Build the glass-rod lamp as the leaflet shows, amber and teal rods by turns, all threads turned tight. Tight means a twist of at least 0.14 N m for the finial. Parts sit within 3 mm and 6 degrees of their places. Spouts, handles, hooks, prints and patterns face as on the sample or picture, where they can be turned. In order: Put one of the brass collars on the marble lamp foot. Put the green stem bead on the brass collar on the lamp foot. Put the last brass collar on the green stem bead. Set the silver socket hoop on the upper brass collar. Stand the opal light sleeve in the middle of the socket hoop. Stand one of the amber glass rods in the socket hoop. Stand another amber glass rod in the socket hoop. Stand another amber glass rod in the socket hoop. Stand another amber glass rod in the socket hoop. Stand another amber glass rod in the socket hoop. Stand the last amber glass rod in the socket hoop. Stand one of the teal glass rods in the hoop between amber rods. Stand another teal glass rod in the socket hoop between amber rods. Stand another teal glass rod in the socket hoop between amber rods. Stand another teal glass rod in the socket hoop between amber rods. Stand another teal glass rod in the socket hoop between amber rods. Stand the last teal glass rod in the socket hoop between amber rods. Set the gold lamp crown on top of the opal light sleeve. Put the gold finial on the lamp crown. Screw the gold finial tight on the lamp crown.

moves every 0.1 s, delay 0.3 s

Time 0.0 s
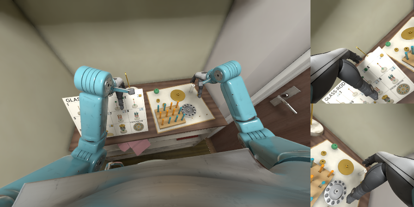C555 R557611353500600500486500599096t515488623i521606624m504606625e590596272 L459595325500600500514500401096t515512623i521394624m504394625e439602260

hold
Rm500498500
Ri498500500m500481499
Ri496500500m500456485
Ri495500500m501445462
Rm502459456
Ri498500500m502482469
Rm501496487
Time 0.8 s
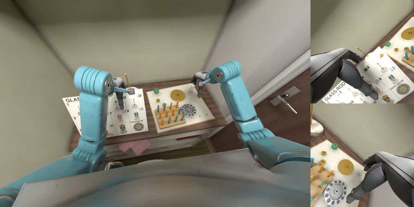C555 R557611353500600500486500599081t515488623i518606624m504561609e590596272 L459595325500600500514500401096t515512623i521394624m504394625e439602260

Rm500499494
Rm500500495
R505498499501500500500 L498498501501500501500
R513494498503500501500 L496495503503500502500
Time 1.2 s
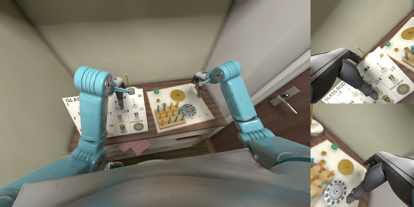C555 R557611353500600500486500599072t515488623i516605624m506544578e590596272 L459595325500600500514500401096t515512623i521394624m504394625e439602260

R523489501502501500500 L494489506507501503500
R530485508499504498500 L493483509510502505500
R529484512498506498500 L496481512509503507500
R523488512497507498500 L502483515507503507500
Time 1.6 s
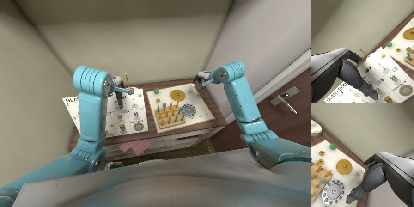C555 R562608353500600503487497599072t515488623i516605624m506544574e593595271 L457593326497600505513505401096t515512623i521394624m504394625e438602261

R514493508497505498500 L507487515504503506500
L510493512500502506500
R501499500 L508497508499501504500
hold
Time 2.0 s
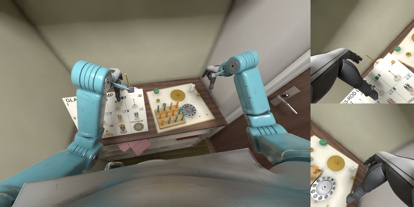C555 R572603358503600499495502600072t515488623i516605624m506544574e595590276 L457586332488598516508517402096t515512623i521394624m504394625e436598266

hold
hold
B500500503
B501499513
B502497525
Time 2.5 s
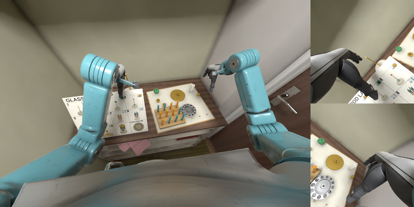C555 R573603358503600498495502600072t515488623i516605624m506544574e596590276 L459585334485598515506516402096t515512623i521394624m504394625e437597268

B503495537
B503495547
B504494556
B505493564
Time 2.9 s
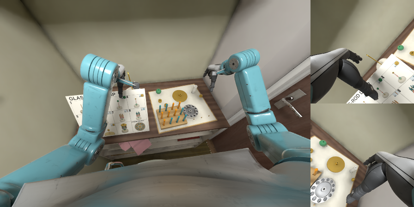C555 R573603358503600498495502600072t515488623i516605624m506544574e595590278 L459585334485598515506516402096t515512623i521394624m504394625e437597267

B505492569
B505492573
B506492574
B506492573
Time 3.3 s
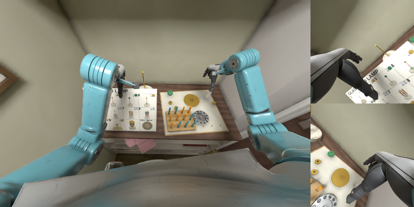C555 R573603358503600498495502600072t515488623i516605624m506544574e595590279 L459585334485598515506516402096t515512623i521394624m504394625e437597267

B505493570
R500500500 B504493565
B504494559
B504495550
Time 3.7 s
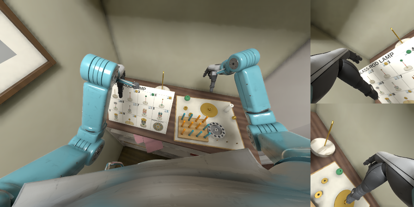C555 R573603358503600498495502600072t515488623i516605624m506544574e594590279 L459585334485598515506516402096t515512623i521394624m504394625e437597267

B503495540
B502496529
B501498517
hold
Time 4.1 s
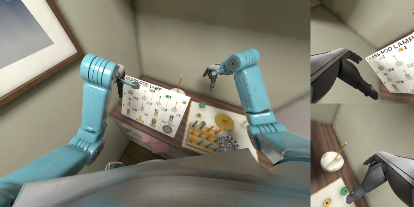C555 R573603358503600498495502600072t515488623i516605624m506544574e595590278 L459585334485598515506516402096t515512623i521394624m504394625e437597267

hold
hold
hold
hold
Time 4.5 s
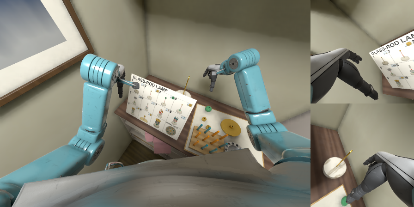C555 R573603358503600498495502600072t515488623i516605624m506544574e596590276 L459585334485598515506516402096t515512623i521394624m504394625e437597268

R503503498500499502500t500501500i500499500 L500500505500502499500
R507508494500498504500t500506502i500494502 L501502512500504499500
R516519489500497509500t500511501i500489501 L505507525500508498500e485493509
R523532484499496513500t500515501i500485501 L510511537500512496500e473486515
